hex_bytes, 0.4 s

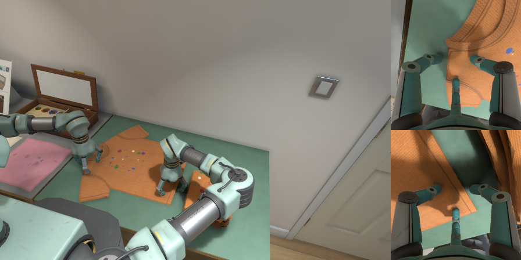R -29 799 581, 0 100 0, 26 0 -96, 61, tips 0 -39 146, 33 19 146, -33 19 146. L -402 799 679, 0 100 0, 70 0 71, 62, tips 0 39 147, 34 -19 147, -34 -19 147. Base. Camera 819, 6 63 77, 100 -10 0

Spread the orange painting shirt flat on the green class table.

8068018498008008009068008008008008008008008008007FE7FA8468008008008FF800800800800800800800800800800800800
